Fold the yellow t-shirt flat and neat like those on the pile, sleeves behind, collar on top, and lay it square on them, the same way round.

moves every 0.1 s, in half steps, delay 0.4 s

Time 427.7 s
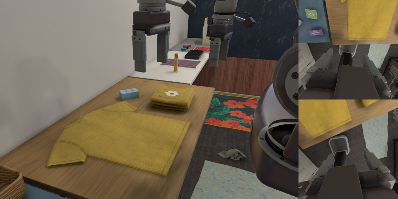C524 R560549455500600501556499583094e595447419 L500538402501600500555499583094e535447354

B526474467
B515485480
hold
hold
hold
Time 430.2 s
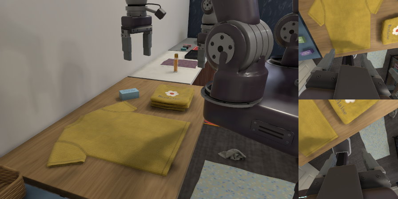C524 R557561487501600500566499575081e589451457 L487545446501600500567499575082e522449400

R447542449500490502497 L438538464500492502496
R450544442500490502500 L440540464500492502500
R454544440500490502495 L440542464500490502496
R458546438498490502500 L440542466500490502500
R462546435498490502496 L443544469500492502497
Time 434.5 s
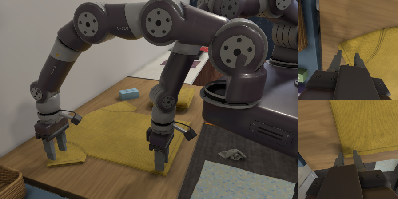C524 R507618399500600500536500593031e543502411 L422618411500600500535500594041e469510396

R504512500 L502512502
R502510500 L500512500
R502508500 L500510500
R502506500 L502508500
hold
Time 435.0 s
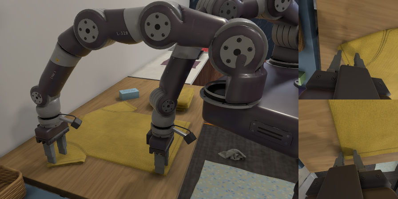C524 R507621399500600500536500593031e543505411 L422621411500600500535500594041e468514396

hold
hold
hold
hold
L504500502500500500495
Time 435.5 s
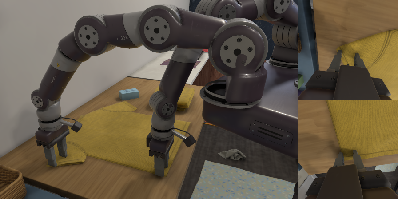C524 R507623399500600500536500593031e542507411 L421624411500600500535500594041e468517396

R502502502500500500496 L505500506500500500490
L505498506
R504502504498500500495 L505500506500500500490
R504502504 L505500506
R505502506500500500497 L505498506500500500490
R505502506 L505500506
R505502506500500500496 L505500506500500500495
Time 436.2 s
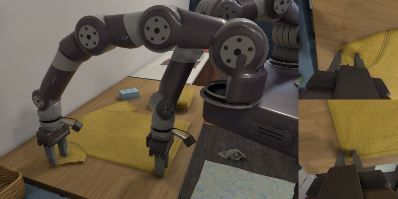C524 R507623399500600500536499593028e542507411 L422624412500600500535500594041e468517396

R507502505 L505498508
R507502505500500500496 L505500508500500500496
R507502505 L505500506
R505502506500500500494 L505498506500500500494
R507502507500500500494 L507500505500500500494
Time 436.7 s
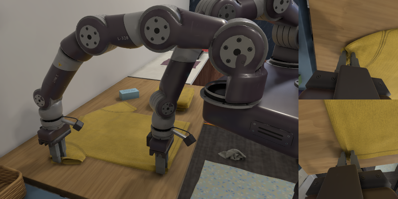C524 R507623400500600500536500593017e542507412 L422624413500600500535500594016e469517397

R507502509 L505500508
hold
hold
hold
hold
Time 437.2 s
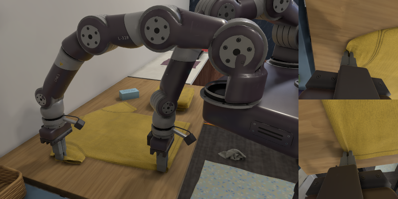C524 R508623401500600500536500593005e542506412 L423624415500600500535500594005e469517398

R507496505498500502500 L505484506500500504500
R507488507496500502500 L507470509499500508500
R505482508494500503500 L507458513497500512500
R505480506492500503500 L510456517495500513500
R505480508492500503500 L510452521495502515500
R507480509492500503500 L512452523495502515500
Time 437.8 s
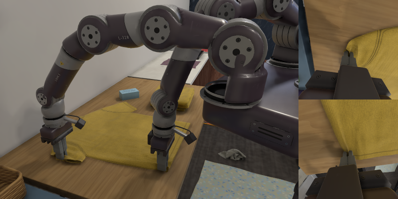C524 R508623402500600499536501593005e542505413 L423624416499600500535500594005e469516399

R507480509492500503500 L513454527495500515500
R507480511490500503500 L515454533495500515500
R505480514490500503500 L516456537495502515500
R508480515490500503500 L518458540496502517500
R510482517490500503500 L518462544496502517500
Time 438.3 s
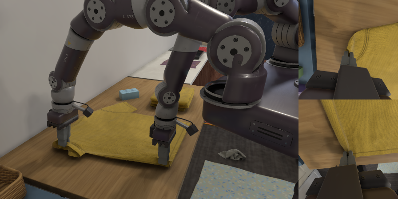C524 R509618404497600493536508593005e543500417 L425612420487599497536508593005e474502403

R510486517490500505500 L521466546496502517500
R510488519490500505500 L521470550494502519500
R510490519490500503500 L523478552494502519500
R510492519490500503500 L523484554496504518500
R512496519488500503500 L523492554496504517500
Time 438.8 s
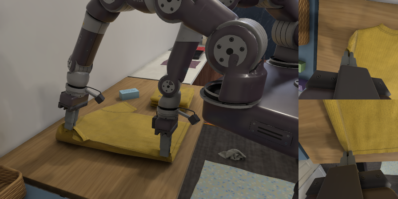C524 R510613408494599484535517592005e546495423 L428602430473596493535517592005e482493411

R510498519488500505500 L523498554496504517500
R510502519490500505500 L523506552494504517500
R510504519490500503500 L523514550493504513500
R510506517490500503500 L521518548493502509500
R508508515490500505500 L519524546490500505500
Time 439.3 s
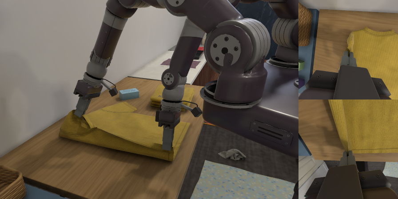C524 R512611413491596475534527590005e550495430 L434597444458590489534527590005e491492420

R507510513490500505500 L518528542490500505500
R509512513490500505500 L518532538490500505500
R507512513490500505500 L515532535492500505500
R507512509490500503500 L513534529492500503500
R505514508492500503500 L512536525492502503500
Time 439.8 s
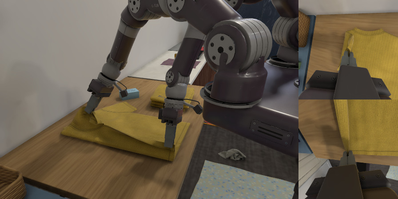C524 R514613417487593466533536587005e554498437 L439601457449585484533537587005e498501430

R505514508492500503500 L510536519492502503500
R505514506492500503500 L510534517492500505500
R506512503494500503500 L507530513494500505500
R504510504494500503500 L507526509496500502500
L505516506
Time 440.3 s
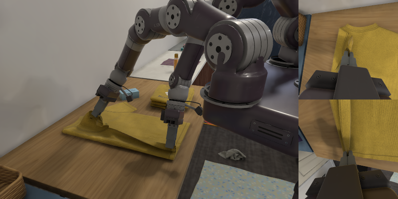C524 R515616420484589458532545584005e556503442 L442611466447581477532545584005e501516437

hold
R500498500 L500498500500502502500
hold
hold
hold
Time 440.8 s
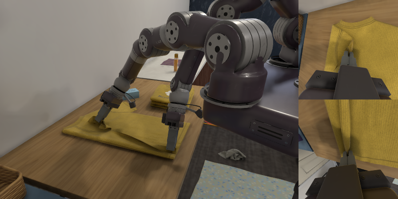C524 R516620422483587453531550581005e557508444 L444619469445579473531550581004e503529439

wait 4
R504498504 L502498502502498500500
R505498508500500500515 L503498506504498498515
R505496510504500500500 L505498510504500498500
R505496510508500497500 L507498511504502500512
R507496511512500495500 L509496515506502499500
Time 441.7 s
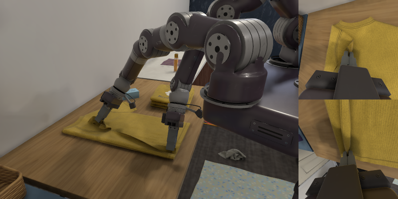C524 R516619422482587453531550581005e557508444 L443619469444579473531550581004e504529439

R509496515514500495500 L510496519510502499500
R510496519514500495500 L510496523512502501500
R510498523514500495503 L513496527510502501500
R510498523512500497500 L515496529510500499500
R512496525510500497504 L515496531510500497503
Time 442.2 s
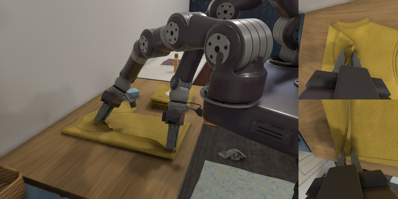C524 R517619425484589457531545583020e556506445 L444619472445580476532546583024e504529439

R511492527510500497500 L517492531510500497500
R513490527510500497504 L519488528510500497503
R513484529512500495500 L523478526510500495500
R513476529512500495500 L528468523511500491504
R513470529514500495500 L532458519511498489500
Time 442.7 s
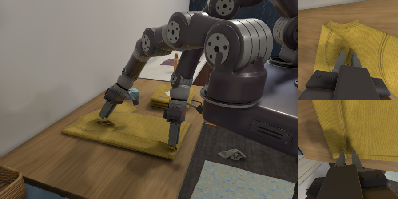C524 R519618431487594467533535588024e555502445 L447618479446582484533538587027e506529440

R513466529514500495504 L532454515511498487500
R512470525512500495500 L529456509509498489500
R510476521510500497500 L523462506507498491500
R507486513 L514478503
L506490499502500498503
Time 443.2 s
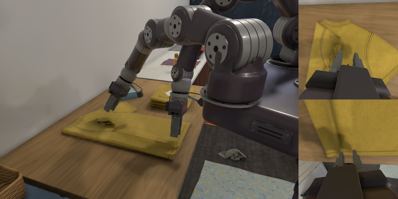C524 R522614438491597477534525591028e555495447 L453612486451587492534528590034e508521441

hold
R500498498
R502498498502500500500
R502498498
hold
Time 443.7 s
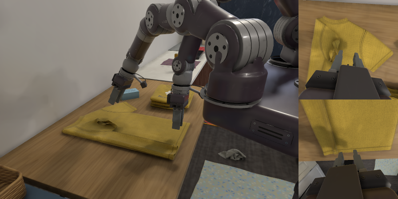C524 R524609443493598483535518592032e555489447 L458605488456590496535521591037e509511441

hold
R507492513500504498500 L505494493500502496497
R513486527500508498500 L509488489497504494500
R514480537500510498500 L515484485497506492500
R514480541498510498497 L518484482497508490500
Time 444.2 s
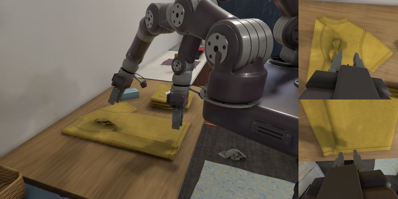C524 R524609443494598484535517592032e554488447 L458605488456590496535521591037e508511441

R517478547498512498500 L522484480495508488500
R515478551500514498500 L524484480495508488500
R515476555502514498500 L528486479495508488497
R516476559500516498500 L532486477497510488500
R512478563500516498500 L536488476495510486500
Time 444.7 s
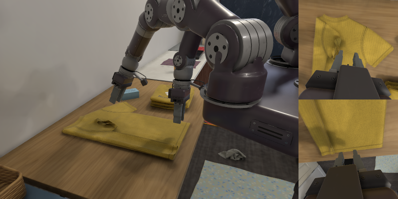C524 R526605450494598483541518589029e557485452 L460603485461592496540520590034e508506439

R512482563500516496497 L540490478495510486500
R512484567500518496500 L546494479495514488500
R511484569500518496497 L550498479495518490496
R511488571500518496500 L554500477495520490500
R507492572502518498500 L558500476497522492500
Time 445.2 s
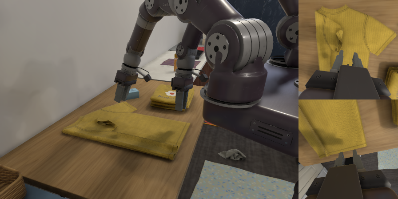C524 R530599465493598483553518583029e562481461 L467599480471596496549519585031e509497437

R505496572502522502500 L562500476497524492500
R499498574503524506497 L568500473497526492496
R493500577503526510500 L570502473495524492500
R487500578503526512500 L572504473495524492500
R481502576503524510500 L574506473497522492500
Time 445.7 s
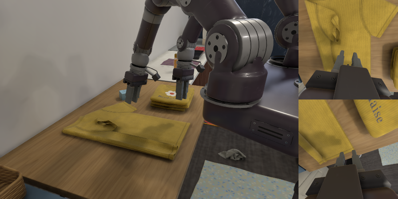C524 R532596484493598483566517573025e565481472 L480599475478598496564517575027e513490435

R475502577505524510497 L574506471497522492496
R469502575505524510500 L574508471497522492500
R467500574503522510500 L574508471497520494500
R467502572503520510500 L574510471497520494500
R466504568503520508500 L572510471497520494500
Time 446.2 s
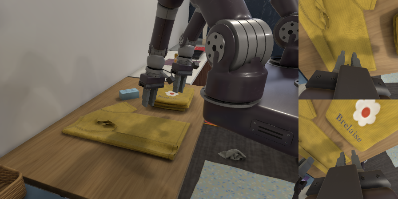C524 R530596505483598487579522557022e569485482 L499600468484599498580515559023e521484434

R466504564503518508500 L568512473497518494500
R469504555503516508497 L562510476497514494497
R471504551505516508500 L556512477497512494500
R474504543503514506500 L548510479497512494500
R484500524502508504500 L529506487
